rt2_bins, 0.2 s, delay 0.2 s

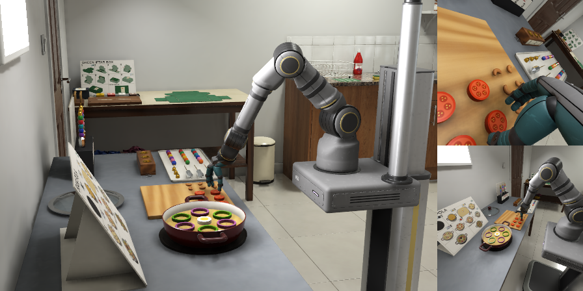R 420 -195 845, 1 0 -100, 35 -94 0, 46, tips 13 10 105, 18 69 105, 3 69 105. Base. Camera 782 1509 1424, -21 -95 -24, -98 21 0

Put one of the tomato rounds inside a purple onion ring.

0 127 129 118 128 130 128 141 128 130 128 128 126 128 128 126 128 128 128 128
